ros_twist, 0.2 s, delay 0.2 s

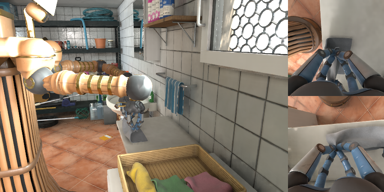R 563 -57 91, 0 0 -100, 80 60 0, 7, tips 0 -11 179, 18 0 177, 2 15 177, -13 4 179. L 569 135 92, 0 0 -100, 69 72 0, 5, tips 0 5 179, 11 -3 179, -2 -20 177, -19 1 178. Base. Camera 253 -1242 611, 29 92 -25, 95 -30 -1

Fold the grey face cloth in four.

right_twist: {linear: {x: 0.032, y: 0.003, z: -0.081}, angular: {x: 0.00, y: 0.00, z: 0.00}}
right_gripper: {position: 0.000}
right_thumb: {thumb_x: 0.000, thumb_y: 0.000, thumb_z: 0.000}
right_index: {index_x: 0.000, index_y: 0.000, index_z: 0.000}
right_middle: {middle_x: 0.000, middle_y: 0.000, middle_z: 0.000}
right_ring: {ring_x: 0.000, ring_y: 0.000, ring_z: 0.000}
left_twist: {linear: {x: 0.031, y: -0.003, z: -0.082}, angular: {x: -0.01, y: -0.01, z: 0.04}}
left_gripper: {position: 0.000}
left_thumb: {thumb_x: 0.000, thumb_y: 0.000, thumb_z: 0.000}
left_index: {index_x: 0.000, index_y: 0.000, index_z: 0.000}
left_middle: {middle_x: 0.000, middle_y: 0.000, middle_z: 0.000}
left_ring: {ring_x: 0.000, ring_y: 0.000, ring_z: 0.000}
cmd_vel: {linear: {x: 0.000, y: 0.000}, angular: {z: 0.00}}
